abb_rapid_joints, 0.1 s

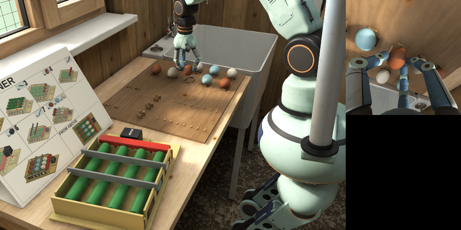R joints 25 34 99 5 41 -28, 456 -221 73, 0 0 -100, 100 -1 0, 30, tips 0 -44 146, 10 7 148, -11 7 148. Torso joints 291. Base. Camera -12 955 650, 34 -77 -55, -91 -41 0
MoveAbsJ [25.1,33.8,98.9,4.5,41.2,-27.8], vmax, fine, tool0;
g_MoveTo 30.3;
Set_thumb [0.0,-43.9,146.3];
Set_index [10.2,7.1,147.8];
Set_middle [-10.8,7.4,148.0];
Set_torso [290.8];
Set_base [0.0,0.0,0.0];

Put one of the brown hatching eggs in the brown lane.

MoveAbsJ [21.2,30.4,102.7,4.6,40.5,-24.6], vmax, fine, tool0;
g_MoveTo 15.8;
Set_thumb [0.0,-34.9,144.7];
Set_index [7.4,2.5,145.6];
Set_middle [-8.8,4.1,146.7];
Set_base [0.0,-0.1,0.0];
